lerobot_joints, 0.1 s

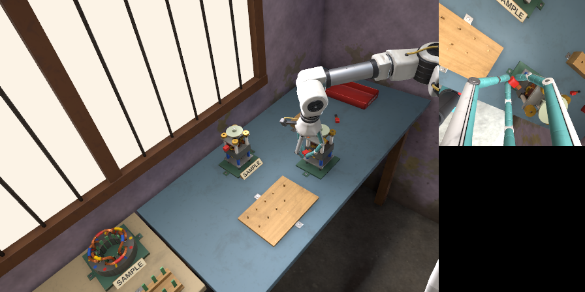R joints 107 49 -104 98 -92 85 -45, 568 -222 136, 14 -11 -98, 6 -99 12, 14, tips 0 -12 200, 12 8 200, -14 -3 198. Torso joints 316. Base. Camera 95 497 1004, 59 -43 -68, -69 -71 -15
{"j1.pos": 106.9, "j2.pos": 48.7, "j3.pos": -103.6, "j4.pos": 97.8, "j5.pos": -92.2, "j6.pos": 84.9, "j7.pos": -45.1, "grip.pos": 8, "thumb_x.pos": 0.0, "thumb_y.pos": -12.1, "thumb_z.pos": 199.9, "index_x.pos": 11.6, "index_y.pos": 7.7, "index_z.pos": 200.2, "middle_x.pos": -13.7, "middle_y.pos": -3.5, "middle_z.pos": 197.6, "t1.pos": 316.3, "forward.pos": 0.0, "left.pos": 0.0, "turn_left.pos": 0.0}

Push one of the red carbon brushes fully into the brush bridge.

{"j1.pos": 107.2, "j2.pos": 48.7, "j3.pos": -104.0, "j4.pos": 98.1, "j5.pos": -93.1, "j6.pos": 85.5, "j7.pos": -45.1, "grip.pos": 0, "thumb_x.pos": 0.0, "thumb_y.pos": -11.7, "thumb_z.pos": 199.8, "index_x.pos": 7.4, "index_y.pos": 5.7, "index_z.pos": 198.6, "middle_x.pos": -10.0, "middle_y.pos": -2.1, "middle_z.pos": 197.4, "t1.pos": 316.3, "forward.pos": 0.0, "left.pos": -0.1, "turn_left.pos": 0.0}
